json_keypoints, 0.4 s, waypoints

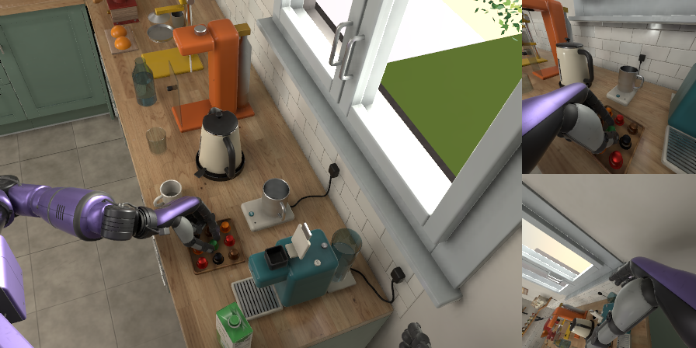R 784 -95 479, -11 98 -15, 97 8 -21, 168, tips 26 -18 216, 37 182 218, 7 183 219, -22 184 213, -49 181 180. L 642 473 37, 47 -40 -79, -64 -77 1, 5, tips 26 -59 217, 29 -103 219, 11 -77 117, -17 -71 104, -37 -71 94. Camera 437 -232 1334, 28 55 -79, 93 -37 7
{"right": {"points": [798.0, -213.3, 496.9, 692.9, -102.9, 499.0, 876.1, -87.8, 459.5], "thumb": [26.2, -18.5, 216.2], "index": [36.9, 182.3, 218.3], "middle": [6.9, 183.1, 219.3], "ring": [-21.9, 183.8, 212.8], "little": [-49.1, 180.7, 180.0]}, "left": {"points": [586.1, 520.5, 131.7, 634.3, 463.2, 37.1, 650.3, 482.4, 36.9], "thumb": [25.9, -58.9, 217.1], "index": [28.7, -103.5, 219.1], "middle": [11.1, -76.6, 117.0], "ring": [-16.9, -71.2, 103.9], "little": [-37.0, -71.1, 93.8]}}

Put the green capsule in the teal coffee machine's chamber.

{"right": {"points": [797.8, -213.3, 497.0, 692.7, -102.9, 498.9, 875.9, -87.8, 459.6]}, "left": {"points": [608.4, 527.6, 178.1, 658.2, 472.3, 83.4, 671.1, 487.7, 83.3], "thumb": [27.2, -69.7, 214.3], "index": [28.9, -93.4, 216.1], "middle": [11.4, -77.6, 110.4], "ring": [-17.2, -73.3, 99.2], "little": [-37.1, -72.1, 89.8]}}
